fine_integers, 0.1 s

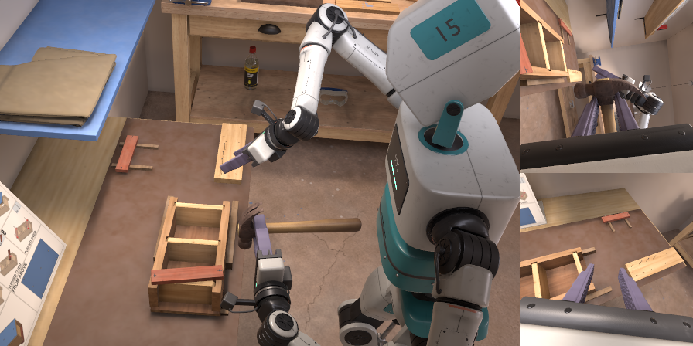R 508 -149 1049, 59 -31 -74, -47 -88 0, 52. L 431 102 1086, 19 -98 0, 0 0 100, 31. Base. Camera 440 934 1974, 0 -75 -66, -100 -5 6
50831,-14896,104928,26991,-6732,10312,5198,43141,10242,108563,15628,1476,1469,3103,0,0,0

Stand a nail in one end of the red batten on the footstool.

50597,-14345,103991,27623,-5854,9188,5198,43117,10231,108687,15599,1472,1471,160,-2,-4,-5
